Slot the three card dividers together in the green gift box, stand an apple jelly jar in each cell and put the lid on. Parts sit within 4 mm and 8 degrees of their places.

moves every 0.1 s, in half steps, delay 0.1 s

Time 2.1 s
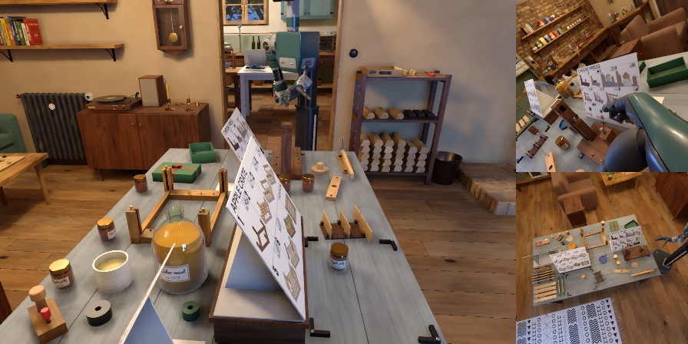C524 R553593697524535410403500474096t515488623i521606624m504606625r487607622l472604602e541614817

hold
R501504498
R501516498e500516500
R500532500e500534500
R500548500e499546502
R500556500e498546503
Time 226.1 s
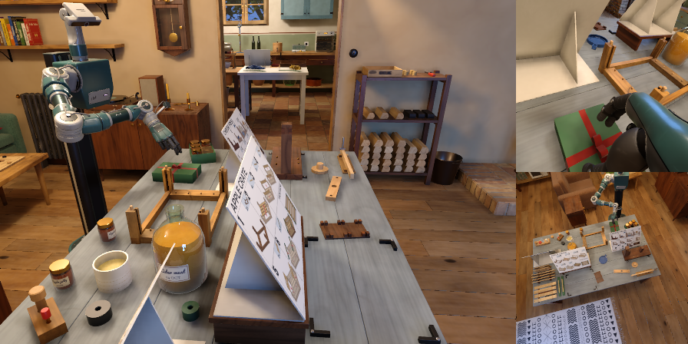C524 R404632618531593520555499416061t515509625i524585625m506585625r490540566l478539560e317590570

R456500400500532500500e440486467
R459498399498532499500e442486471
R460498398500534500500e444486475
R463500397500534500500e449484478
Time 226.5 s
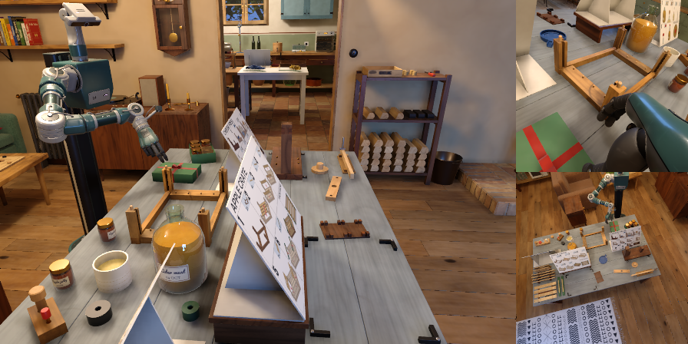C524 R396632597536593512534499406061t515509625i524585625m506585625r490540566l478539560e305587563

R466500397500534500500
R467500398498532499500
R468498396498532499500
R470498395498532499500
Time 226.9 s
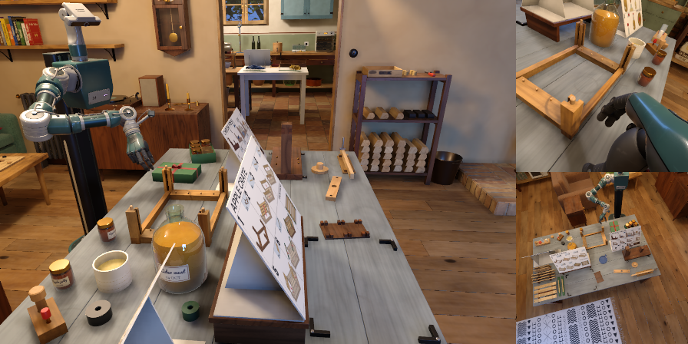C524 R389632575538592504510500401061t515509625i524585625m506585625r490540566l478539560e295585559

R472498394498532499500e473482490
R475498394498532499500e481482492
R478496393498532499500e487484493
R478498393500532500500
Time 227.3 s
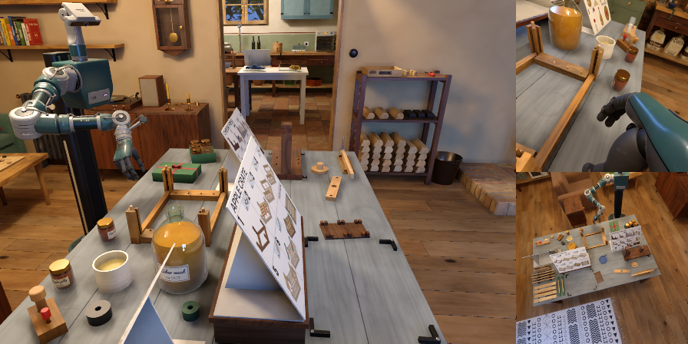C524 R384632552538592495488499401061t515509625i524585625m506585625r490540566l478539560e289581557

R479498392498532499500
R481498393498532499500
R481498396498532499500
R482496394498532499500
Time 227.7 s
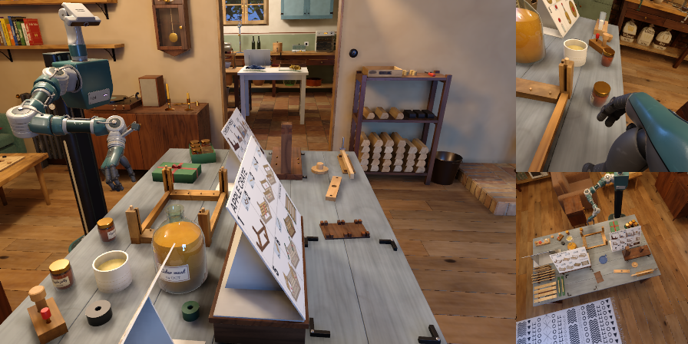C524 R381632529537592486466500406061t515509625i524585625m506585625r490540566l478539560e288580556

R482498394498532499500e529496504
R482498394498532499500
R484496398498530499500
R485496408498528499500
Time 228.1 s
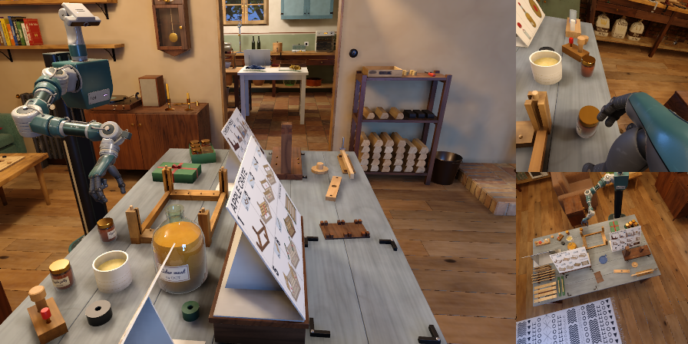C524 R378632506533592478446500416061t515509625i524585625m506585625r490540566l478539560e294580557

R488498427498522499500
R491504451497514500500
R494506474497508500500
hold
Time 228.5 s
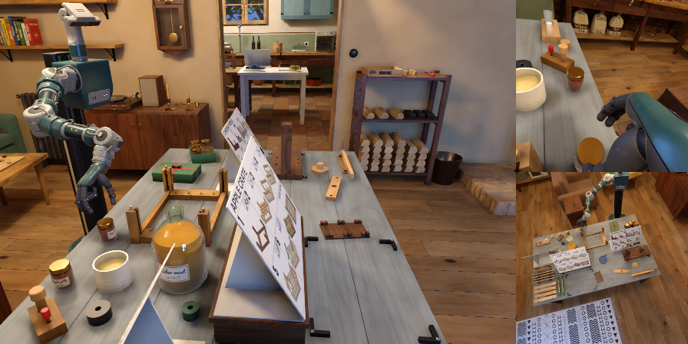C524 R375633490530592474433500426061t515509625i524585625m506585625r490540566l478539560e303580559

hold
R499498504498500499500
hold
hold
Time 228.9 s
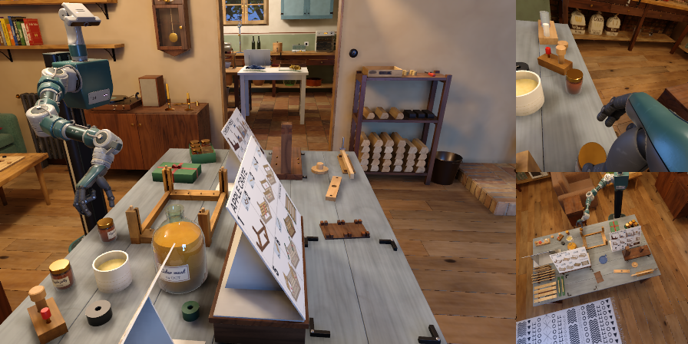C524 R375634488529592472432500427061t515509625i524585625m506585625r490540566l478539560e304580560

R501516508
R505534513
R503546512
R500544507
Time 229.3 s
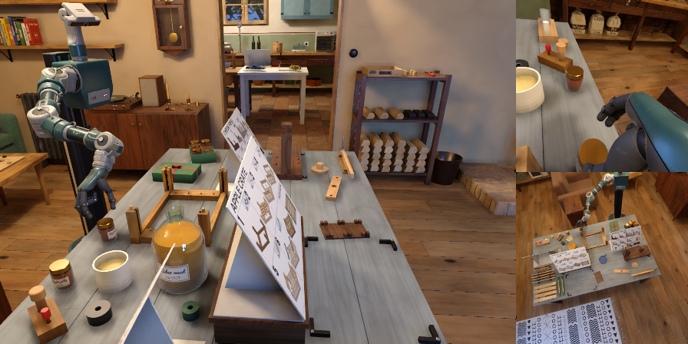C524 R376637490530591472432500427061t515509625i524585625m506585625r490540566l478539560e305582561

R499540504
R499532504
R498516503
hold
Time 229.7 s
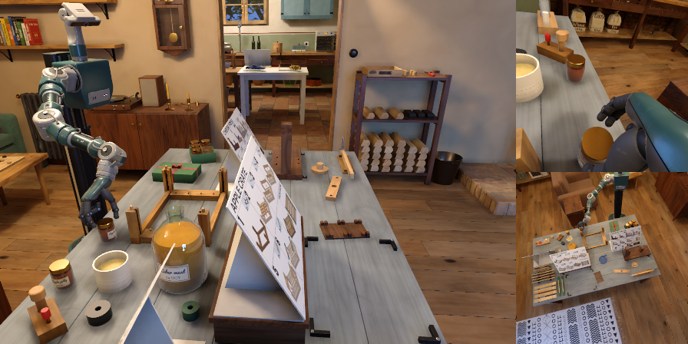C524 R376646490530591472432500427061t515509625i524585625m506585625r490540566l478539560e307586563

hold
hold
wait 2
R500498503t500505500i500494500m500495500
Rt500511500i500488500m500489500
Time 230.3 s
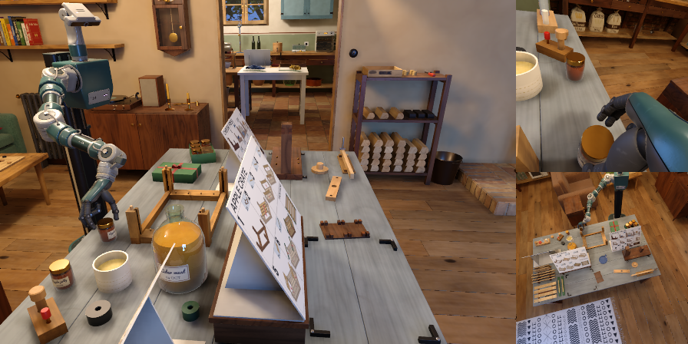C524 R376647490529591472432500427060t515509625i524584625m506584625r490540566l478539560e307586563

R501498506t500511500i500488500m500488500
R499498504t500511500i500488500m500488500
Rt500502500i499499500m500499500
Rt501511498i499497499m500497498r500501498l501501498
R499500504t501519496i499494498m500494497r500500497
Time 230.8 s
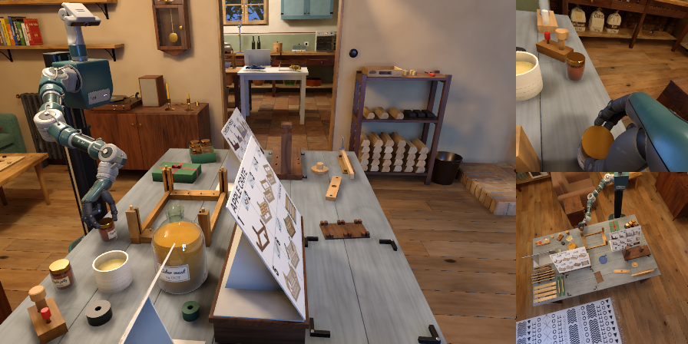C524 R376647490529591472432500427043t515515625i524574626m506574626r490540566l478539560e307586563

Rt501520495i499491498m500492497r500500497l501500497
Rt501521495i499488498m500489497r500500497l501500497
Rt501520496r500500497
Rr500500497l500500498
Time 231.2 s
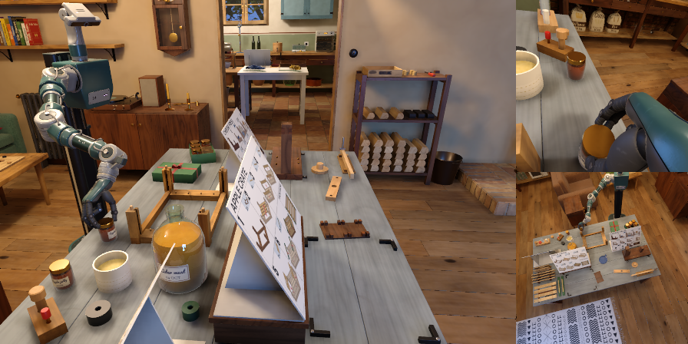C524 R376647490530591472432500427041t515518624i524574625m506575625r490540562l479539556e308586563

Rr500500497l500500498
hold
R496498502r500501497l500501498
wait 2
R498476503i498490498r499501499l500501498e499486494
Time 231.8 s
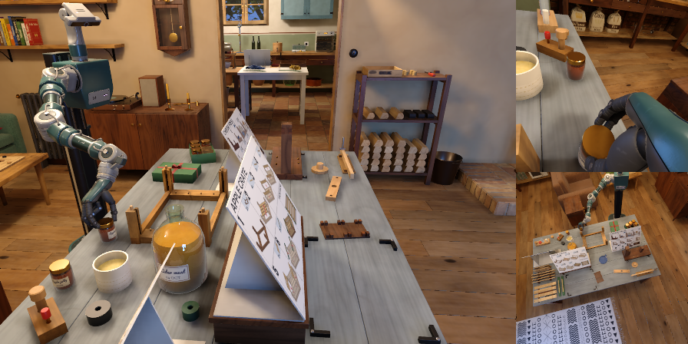C524 R376647490530591472432500427041t515517624i524574625m506575625r490541557l479540553e307586563

R498450503e491476489
R500420503e489466485
R499404509t502521496r500502499
R505402528500494500500
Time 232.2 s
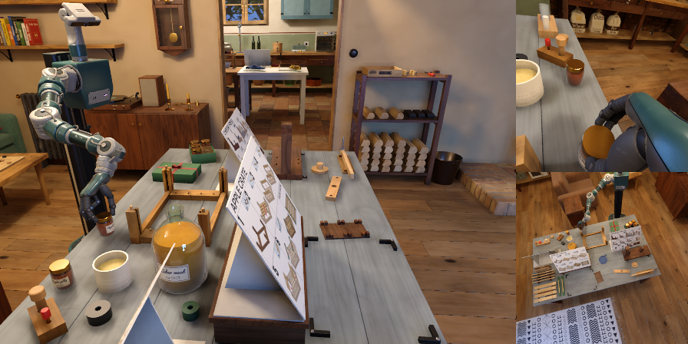C524 R376639490529591472432500427041t515518624i524574625m506575625r490542557l478541551e305582561

R507414552500488500500
R513446581500480500500
R517474600500474500500
R519494612500470500500e464500492
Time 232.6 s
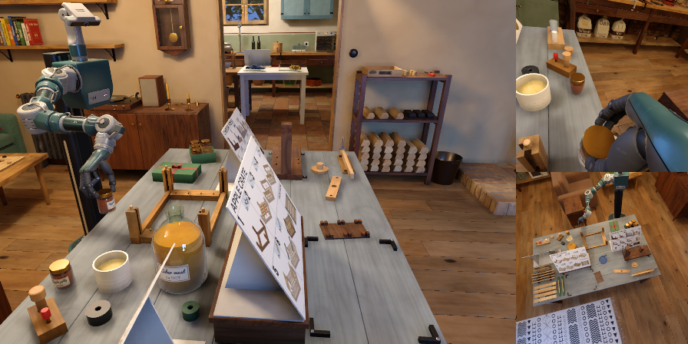C524 R377622499532591474438500422041t515518624i524574625m506575625r490543556l478541551e298577557

R520498613500470500500e472500495
R520500613503470500500e482502497
R520500613503470500500e486506500
R520500613500472500500e494506501
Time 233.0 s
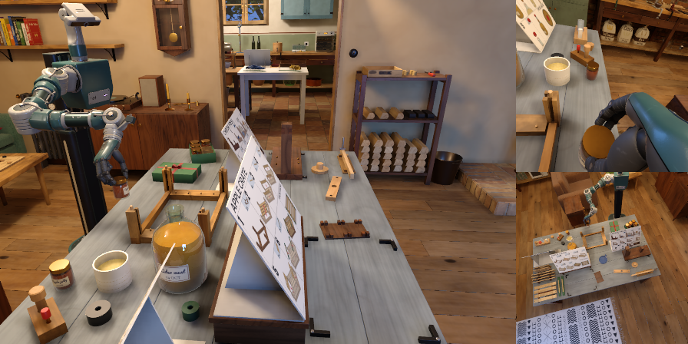C524 R381622522536591481455499411041t515518624i524574625m506575625r490543556l478541551e291577556

R520500613500472500500e499508502
R522498614502470501500e508508503
R521498611502470501500e514510505
R524498611500470500500e520510507
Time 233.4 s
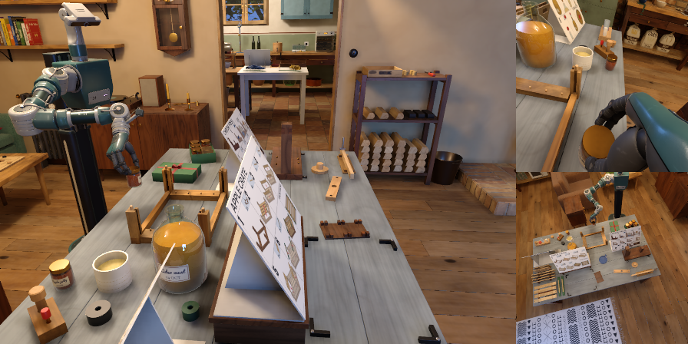C524 R385622544539591489474499403041t515518624i524574625m506575625r490543556l478541551e291579556

R524498611500470500500e524512507
R527498610500470500500e530512509
R527498610500470500500e535514513
R530498610501470498500e540516516
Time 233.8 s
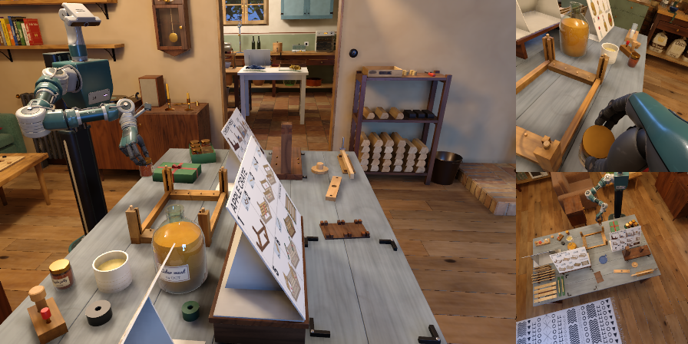C524 R390622567540591497495499400041t515518624i524574625m506575625r490543556l478541551e296581558

R531498608502470501500t503521496e546514518
R532498607502470501500e551512522
R534496608500472500500e554510524
R536498607501472498500e555512527
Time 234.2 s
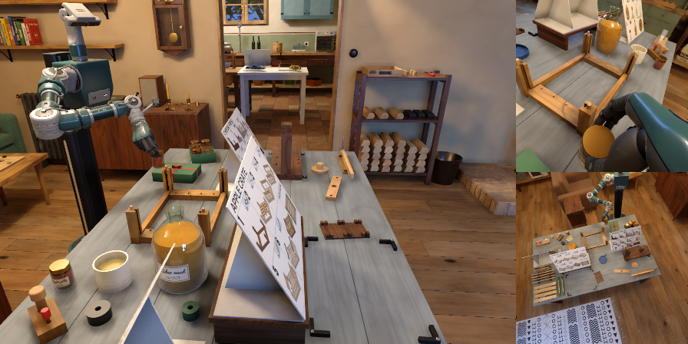C524 R396622589540592506516500401041t515517624i524574625m506575625r490543556l478541551e306584562

R538498606500470500500e557510531
R539498604500470500500e556512535
R540498605500470500500e556510538
R542498606501470498500e557508541
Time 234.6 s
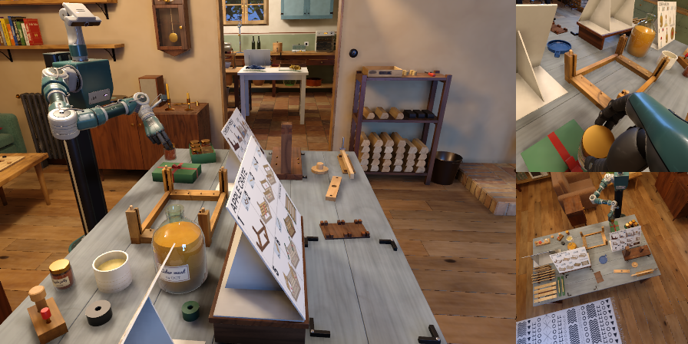C524 R403622611538592514536499407041t515517624i524574625m506575625r490543556l478541551e318586569

R543496605501470498500e557504544
R544498603500470500500e556502545
R545498601500470500500e556500550
R547498603501470498500e553498550
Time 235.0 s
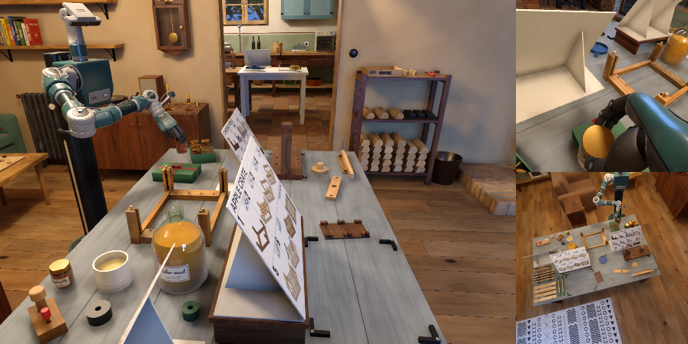C524 R412622632534591522555500416041t515517624i524574625m506575625r490543556l478541551e330587578

R547498603501470498500
R547496603498470499500
R548496601498470499500e547494558
R548496601501470498500e546492563
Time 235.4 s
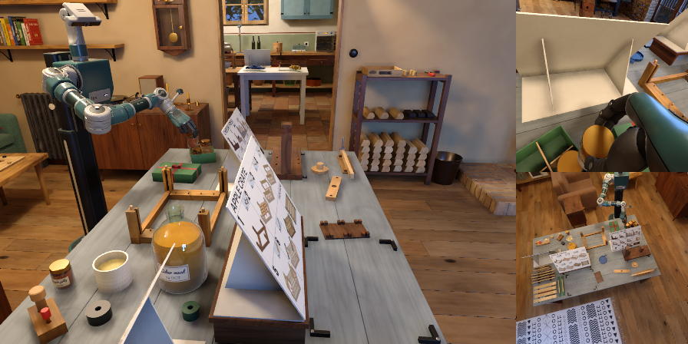C524 R421622653529592528571500430041t515517624i524574625m506575625r490543556l478541551e341587590

R545500599501472498500e540492561
R537514586501476498500
R529528565500480500500
R516536536500488500500
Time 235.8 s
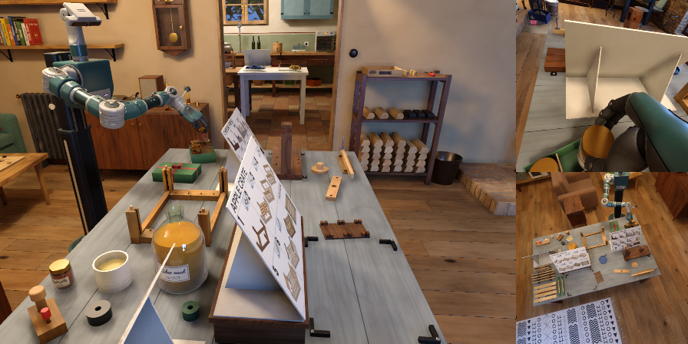C524 R430623673523591534584499445041t516517624i524574625m506575625r490543556l478541551e349586603

R506534516
R498522503
R497508500
hold
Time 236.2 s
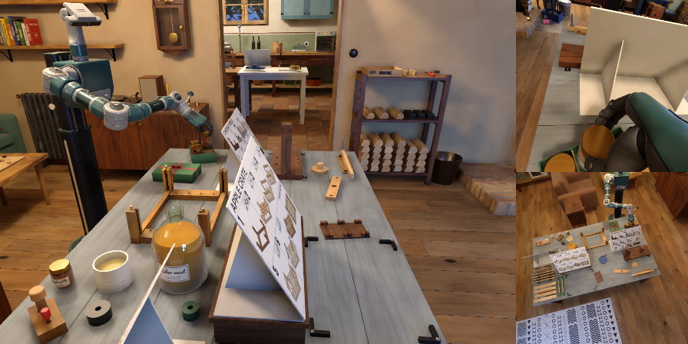C524 R432630679520591535587500450041t516517624i524574625m506575625r490543556l478541551e350589607

hold
hold
Rt501521496m500490498
hold
R500498500
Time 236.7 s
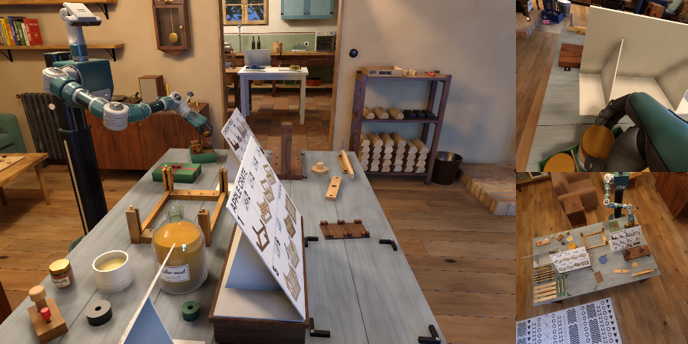C524 R432630678521591535586500450041t515517624i524574625m506575625r490543556l478541551e350589607

hold
hold
hold
R499502502498500499500
R499506502497500500500
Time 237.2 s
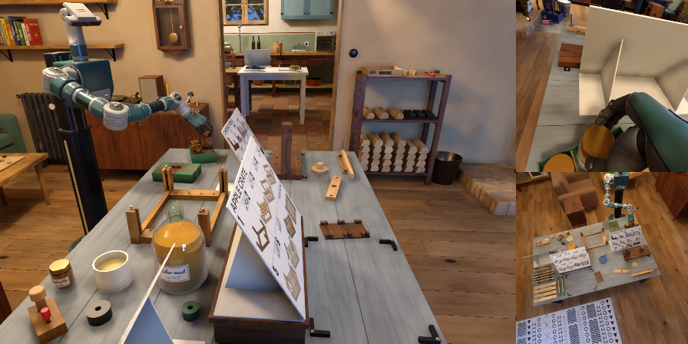C524 R432630678521591535586500450041t515517624i524574625m506575625r490543556l478541551e350589607

R499510504494500501500
R500510503
R499510502
R497510500
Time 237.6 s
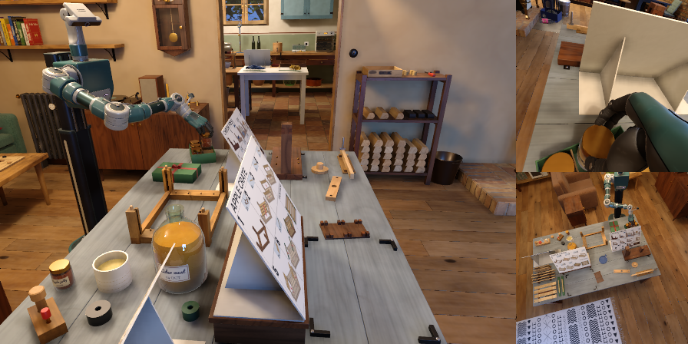C524 R433632678521592532586498450041t515517624i524574625m506575625r490543556l478541551e350590608

R497510500
R497510500e502500501
R499510502e502498501
R499510502
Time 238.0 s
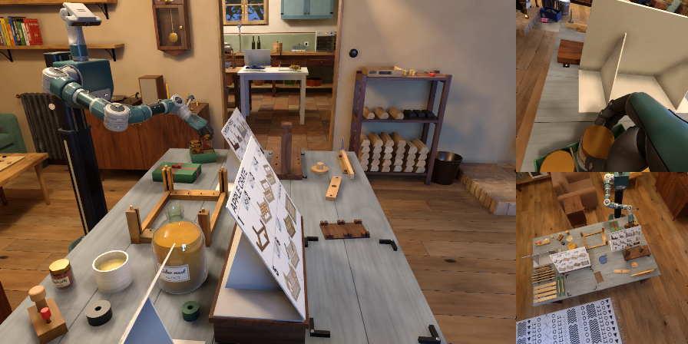C524 R433635678521592532586498450041t515517624i524574625m506575625r490543556l478541551e350591608

R499510502
R497510500
R497510500
R497510500
